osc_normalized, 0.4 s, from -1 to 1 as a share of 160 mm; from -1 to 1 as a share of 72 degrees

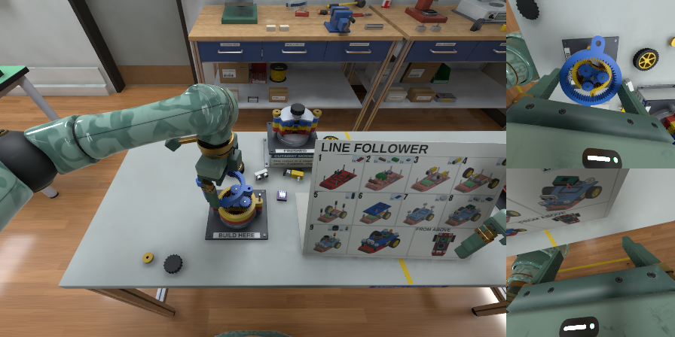R 298 -496 115, -11 0 -99, 1 -100 0, 110. L 444 71 151, 0 0 -100, 96 -27 0, 103. Base. Head 0 50. Camera 144 0 567, 64 0 -77, 0 -100 0

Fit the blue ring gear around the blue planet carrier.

[0.000, 0.000, 0.000, 0.000, 0.000, 0.000, -1.00, 0.013, -0.121, -0.145, 0.000, -0.003, 0.131, -0.69, 0.000, 0.000, 0.000, 0.000, 0.000]
